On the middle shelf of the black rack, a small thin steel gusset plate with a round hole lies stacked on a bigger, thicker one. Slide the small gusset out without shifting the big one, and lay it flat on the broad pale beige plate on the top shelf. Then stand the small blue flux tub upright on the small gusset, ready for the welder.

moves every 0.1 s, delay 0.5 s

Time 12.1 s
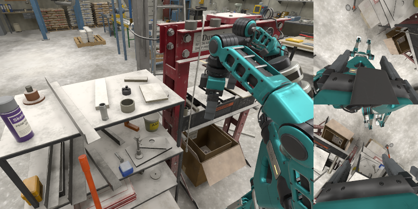C533 R579579416500600500471500404094e637559445 L548583372500600500529500596094e575553308

hold
R500501500 L500502500
R500506500e500506500 L500506500e500506500
R500511500e500512500 L500511500e500512501
R500516500e500517499 L500516500e500517501
R500520500e500520500 L500520500e500520500
R500524500e501522502 L500524500e499521498
R500525500e501522502 L500525500e499520498
R500522500e501521501 L500522500e500520499
R500520500e500520500 L500520500e500520500
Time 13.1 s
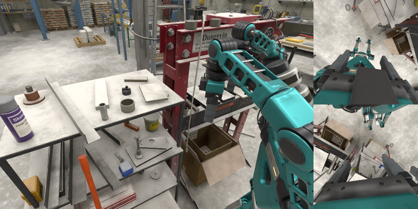C533 R579584416500600500471500404094e637564445 L548587372500600500529500596094e574557308

R500520500e500520500 L500520500e500520500
R500521500e500520500 L500521500e500520500
R500519500e500520500 L500519500e500520500
R500519500e500520500 L500519500e500520500
R500520500e500520500 L500520500e500520500
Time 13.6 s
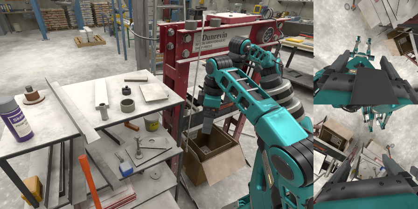C533 R579596416500600500471500404094e637576446 L548600372500600500529500596094e574569308

R500520500e500520499 L500520500e500520500
R500521500e500520500 L500521500e500520500
R500520500e500520500 L500520500e500520500
R500519500e500520500 L500519500e500520500
R500519500e500520500 L500519500e500520500
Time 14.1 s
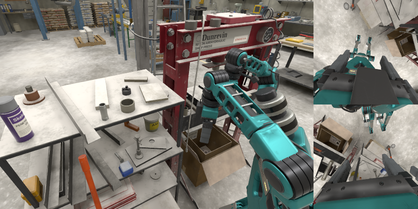C533 R579608416500600500471500404094e637587446 L548612372500600500529500596094e574580308

R500519500e500520500 L500519500e500520500
R500520500e500520500 L500520500e500520500
R500519500e500520500 L500520500e500520500
R500517500e499519498 L500517500e501520501
R500512500e499516497 L500511500e501518503
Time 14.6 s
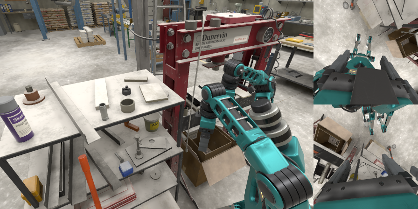C533 R579619416500600500471500404094e637598446 L548623372500600500529500596094e574591308

R500506500e499509498 L500506500e501511502
hold
hold
hold
hold
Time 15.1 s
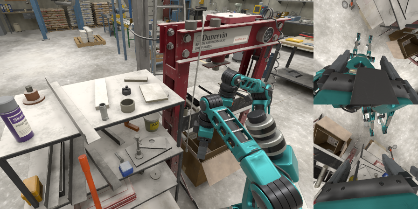C533 R579628416500600500471500404094e637608446 L548632372500600500529500596094e574602308

hold
R498505502497503502500 L500500497
R495511504494507505500 L501501494e496500492
R490519508489512510500 L502501491e493501487
R485526511484517513500 L502501486
R483530511480519514500 L502501480
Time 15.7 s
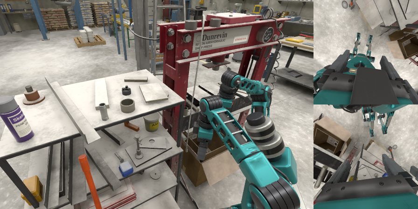C533 R579629416500600500471500404094e637609445 L548633372500600500529500596094e575603308

R481530509477520515500 L503501475e497499472
R479528506474520514500 L504502471e493502468
R479528505473518512500 L504502468e497503466
R478527503471516510500 L504502467e499504467
R478527502470515509500 L505502467e494507467
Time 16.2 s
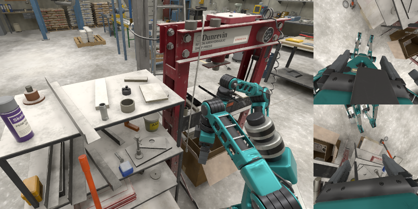C533 R573640420479595479451471418094e645621458 L549633366500600500529500596094e573602300

R478528501469514508500 L504503467
R478529500468512508500 L504502467
R478531499468511507500 L504502467e496512470
R478532499468511507500 L504502467e494514471
R478533498469512508500 L503502469e499512474
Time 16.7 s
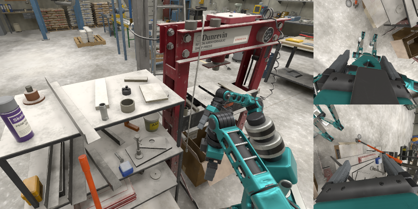C533 R561656423448566446441426467094e652652475 L551634348499600500529500596094e571604281

R478533497470513509500e508562479 L504501474
R479531497471514509500e507553476 L503501479
R479528497474515509500e503551472 L502501483
R479523497477516509500e497545472 L502501488
R480517498480516508500 L501501493e496505495
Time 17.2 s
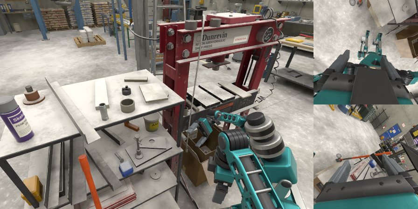C533 R549673422427518434452418530094e654693474 L553635330500600500529500596094e569611264

R481513499484515506500 Le495504498
R480509500487515505500
R480505503488515504500
R478503506489516503500 L500500500
R473500510489519502500
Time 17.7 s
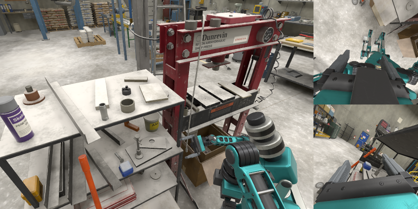C533 R537687420412476458480438576094e654720459 L555636322500600500529500596094e570614258

R467497514488522501500
R462494521487524500500
R459490528486526499500
R459487535486527497500
R461487541485526495500
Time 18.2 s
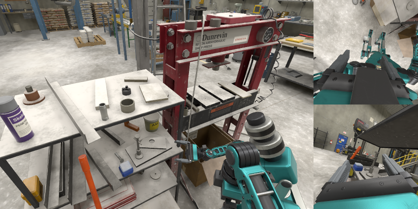C533 R524689422407463494511458590094e640726457 L555636322500600500529500596094e570615258

R466489548483525493500
R471492552482525492500e445484473
R475498555480524491500
R479505555477522490500
R484514551474520489500
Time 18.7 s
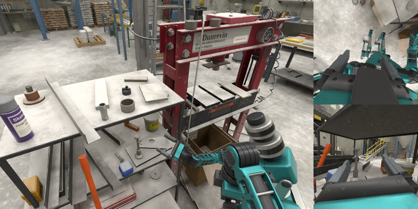C533 R502684438416472547553480582094e607733440 L555636322500600500529500596094e570615258

R488524544473517488500
R490533533472514487500
R492539523471511487500
R494542511472508488500
R494541503474506490500
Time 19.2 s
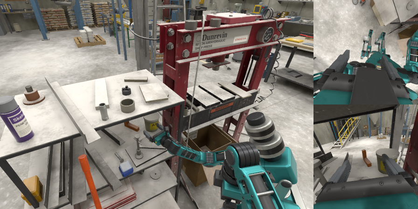C533 R489684466444513582582495557094e580719429 L555636322500600500529500596094e570615258

R495536498479503492500
R496528495485501494500
R498518496491500496500
R498510497495500498500
hold
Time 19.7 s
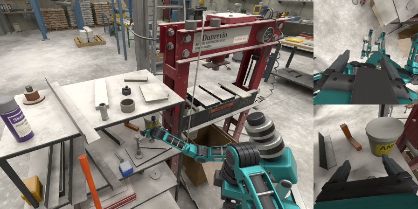C533 R484705476468564570591499542094e567700425 L555636322500600500529500596094e570615258

R500501500499500500500
hold
hold
R499502503
R498505505
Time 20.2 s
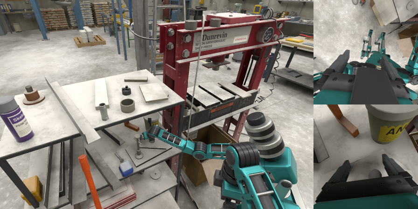C533 R482714474474576559591499541094e565694424 L555636322500600500529500596094e569615258

R497509506
R498512505
R500510503500502500500
R504508501500504500500
R509506499500508500500
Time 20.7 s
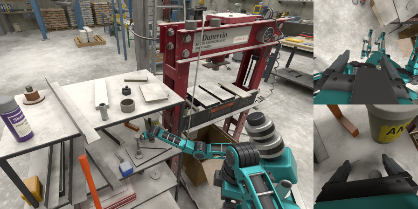C533 R482715475474577559591500541094e565694425 L555636322500600500529500596094e569615258

R515506497499513499500
R520507494499516499500
R523507492499518499500
R522507491498518499500
R522507490498518499500
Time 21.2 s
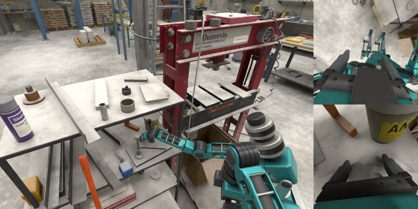C533 R483718476476576561593500536094e565694425 L555636322500600500529500596094e570615258

R523507488498519499500
R522507488498518499500
R522507487499517499500
R521506487499517500500
R520507487498516500500
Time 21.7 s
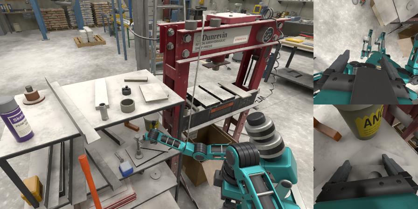C533 R493718473496576565600500506094e565696422 L555636321500600500529500596094e569615258

R519507486499514499500
R514507489499510499500
R510507491498507499500
hold
R503507496498502500500
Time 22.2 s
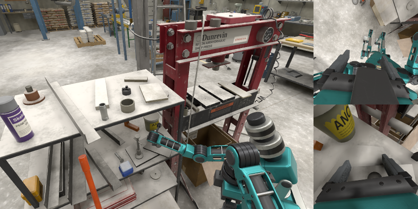C533 R504718468515576563597501475094e564697420 L555636322500600500529500596094e569615258

hold
hold
R500502501
R499497504
R499489506
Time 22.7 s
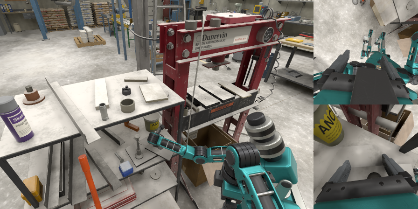C533 R508718465522576561594501465094e565698419 L555636322500600500529500596094e569615258

R499484504
R499488502503498501500
R497493502506495502500
R495494504511491504500e507523496
R494491505517487505500
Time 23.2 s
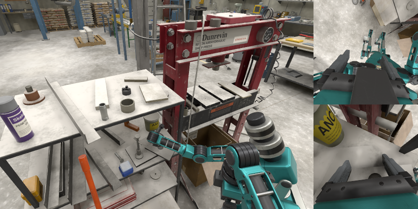C533 R507716467523577560593500464094e564695420 L555636322500600500529500596094e569615258

R493488503521484507500
R491486502522483508500
R491485498523482508500
R491484495523481508500
R491483492523481509500
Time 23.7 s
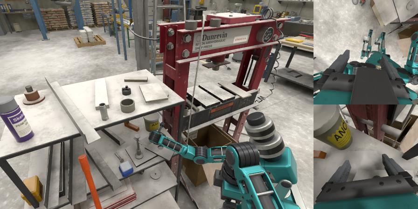C533 R505710468510566574597510478094e567704419 L555636322500600500529500596094e570615258

R492482488523481510492
R493481483522480510500
R494480479521480510483
R496480472519480511500
R498479464518480512483
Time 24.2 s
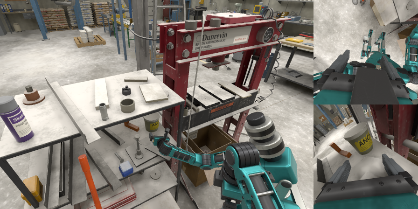C533 R501701467471527592594527521094e580722424 L555636322500600500529500596094e569615258

R502480456514481513500
R506483451508482514485
R512488447500484515500
R518494447493487514485
R522503453485490513500
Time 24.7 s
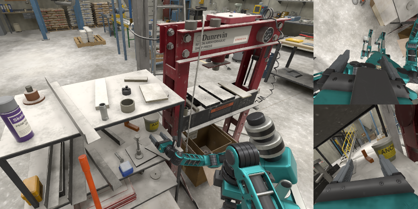C533 R498690452437483576571528565068e595730434 L555636322500600500529500596094e569615258

R525512462478493512488
R526519472474496511500
R525524481472497511495
R524529489471497511500
R523532497471498510500
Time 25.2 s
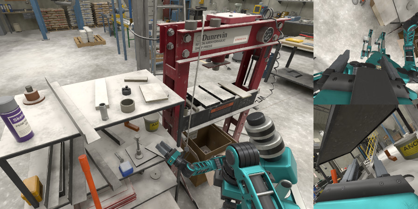C533 R506685424425468558541547578042e602737428 L555636322500600500529500596094e569615258

R521534504473498511500e528509492
R519535509474498511500e530507500
R515533515477499510500
R510529518481499510500
R503523517486499508500
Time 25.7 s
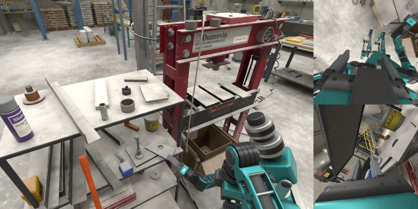C533 R520699415426486566522588543029e614745413 L555636322500600500529500596094e569615258

R499516515490500505500
R498509511494500503500
R498504507
R498502503
hold
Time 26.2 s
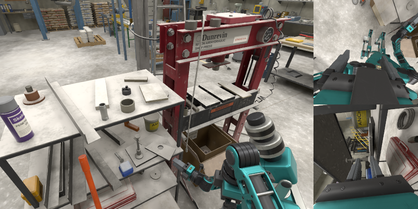C533 R527716423425498566503600506029e628747416 L555636322500600500529500596094e569615258

R500500500
hold
hold
R498500501501500502500
R496499503502500503500
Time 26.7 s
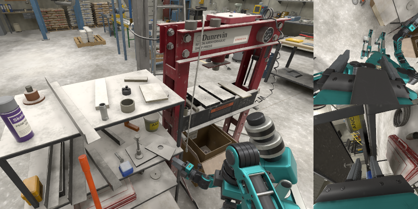C533 R526719426425500566500600500029e629747417 L555636322500600500529500596094e569615258

R494498505504500504500
R492497507505500505500
R490498508503500504500
R490498509
R490498509
R490498509501500500500
R491499508
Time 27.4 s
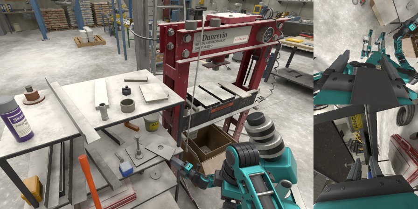C533 R524718428425493566495600505029e628747419 L555636322500600500529500596094e569615258

R491500508
R491500509
R491500508
R493500506
R495501504
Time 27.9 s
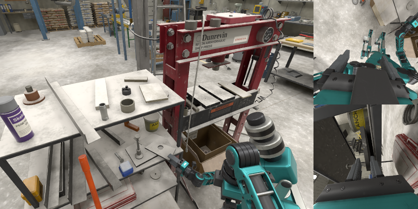C533 R518717433426489566492599507029e624746421 L555636322500600500529500596094e569615258

R498501503
hold
hold
hold
R500502501500500500472
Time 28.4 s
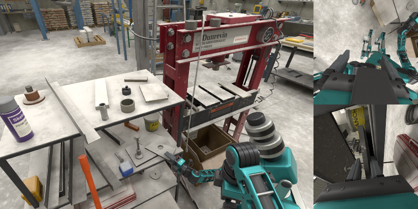C533 R514717436426489566492599507028e621745423 L555636322500600500529500596094e569615258

hold
hold
R500499500
hold
hold
R500496500
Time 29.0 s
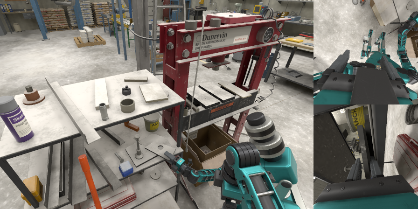C533 R513717437426490566492599507022e621745423 L555636322500600500529500596094e569615258

R500493500
R500489499
R500484499
R500480500
R500481500
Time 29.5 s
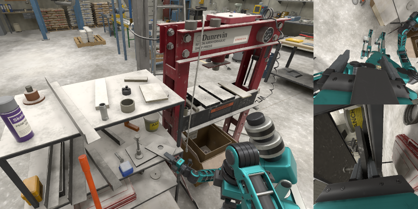C533 R513718437426491566493600506016e621745423 L555636322500600500529500596094e570615258

R500484500
R501487500
R501491500504500503500
hold
hold
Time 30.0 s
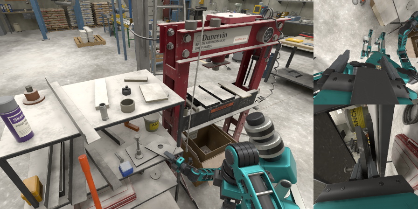C533 R513714437425493566495600504016e619745422 L555636322500600500529500596094e570615258

R500496500503500503500
R501495500504500503500
R502495498504500503500
R503494495
R505491489503499502500
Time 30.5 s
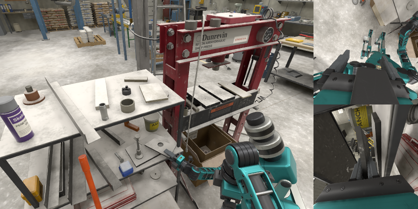C533 R513711437425492566494600505016e618744422 L554636322500600500529500596094e569615258

R508486484504497502500e502500500
R510478478504494502500e502500501
R511471475504492502500e500499501
R511461472504490503500e495497502
R509454473504488503500e487494505
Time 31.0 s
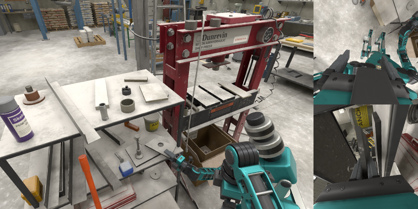C533 R514710435425491566493600506016e619745422 L554636322500600500529500596094e570615258

R506449475504487503500e478491507
R503446478504486503500e471488508
R501443481503486503500e463484508
R499443483503487503500e458479507
R497442485503487504500e456474506
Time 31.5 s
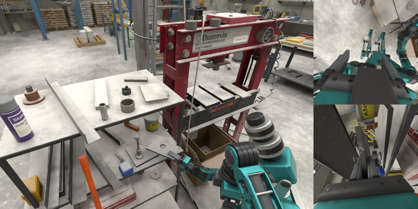C533 R519697422416491554494600506016e617744422 L555636322500600500529500596094e569615258

R495442487502488505500e457469505
R494441490502489505500e457463504
R493441492502490504500e459460503
R492442494502492504500e462457500
R490442495501494504500e467456499
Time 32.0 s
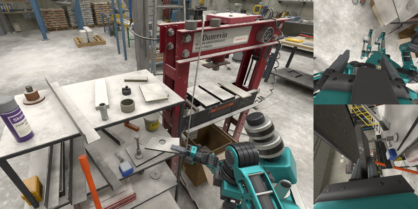C533 R520670411405494529495600506016e595734425 L555636322500600500529500596094e570615258

R489443498500496505500e473455500
R488443501500498505500
R486446505500501504500
R486448508500505504500
R486453512500509505500
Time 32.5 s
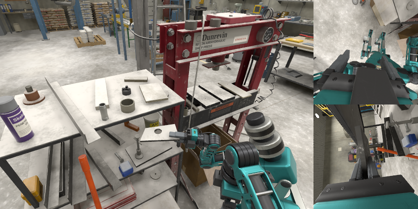C533 R515641406401495509495600505016e572711425 L555636322500600500529500596094e570615258

R487458515500512505500
R488466516500515504500
R490473517500516504500
R492480517501517504500
R494485517501517503500
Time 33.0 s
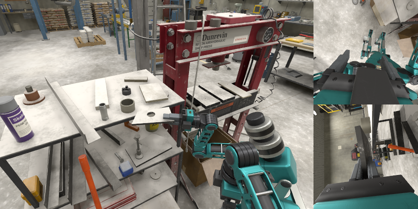C533 R507614408401495511496600503016e562685424 L554636322500600500529500596094e569615258

R497490516501517503500
R498492515502517504500
R498495515502516503500
R499496514502516502500
R500498514502516502500
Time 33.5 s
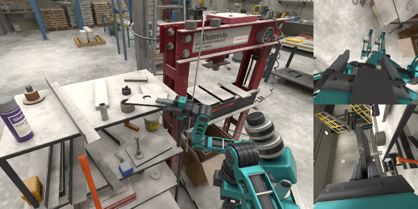C533 R500602418408496540497600502016e561671421 L554636322500600500529500596094e569615258

R501499514502516503500
R501501514502516502500
R501502514502516501500
R501503513503516501500
R502504513503517501500
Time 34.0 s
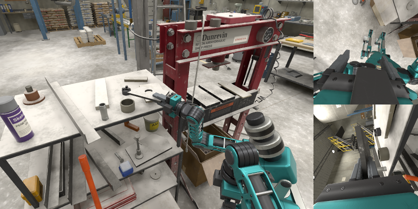C533 R498601427427497568498600501016e560665419 L554636322500600500529500596094e569615258

R502505514503516501500
R503505515503516501500
R502506515503515501500
R501506514503513500500
R500505512503510500500
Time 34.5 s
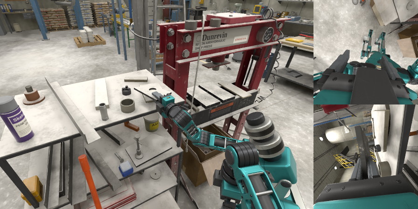C533 R498605435453499588498600500016e560661416 L555636322500600500529500596094e569615258

R500504510503508500500
R500500507503505500500
R500498504503502500500
R500496501504501500500
hold
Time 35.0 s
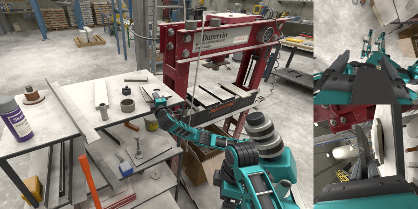C533 R498610444480500598499600499016e560657413 L554636322500600500529500596094e569615258

R501495498504500499500
hold
R501496500504500499500
hold
R501496499
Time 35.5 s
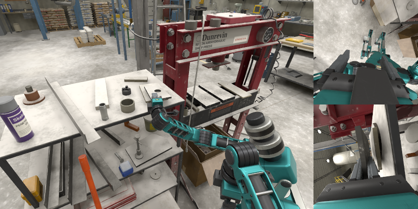C533 R498613447487501599498600499016e561656411 L554636322500600500529500596094e569615258

R501498498504499500500
R500501499
R500505500504499499500
R501506499
R501506499504499500500
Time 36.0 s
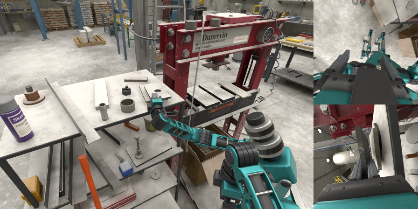C533 R498613447487501599500600499016e561656412 L554636322500600500529500596094e569615258

R501505500
R500505500501500499500
R500503500
hold
R501500500498500500516
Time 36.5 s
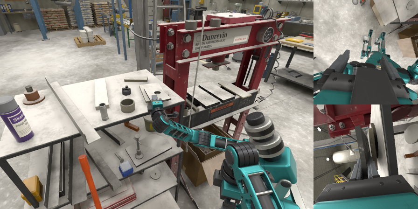C533 R498616447485499599500600501016e560662415 L555636322500600500529500596094e569615258

hold
hold
R500499500501500499500
hold
hold
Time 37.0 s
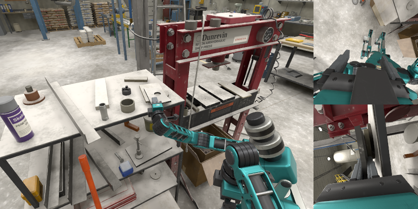C533 R498619447485499599500600501015e560664415 L555636322500600500529500596094e569615258

R500502500
hold
hold
hold
R501500495
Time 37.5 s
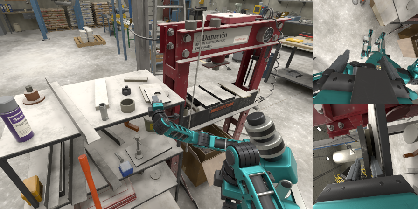C533 R498618447484500599500600500031e560664415 L555636322500600500529500596094e569615258

R501500489
R502500482
R503499479
R504499477
R505499479
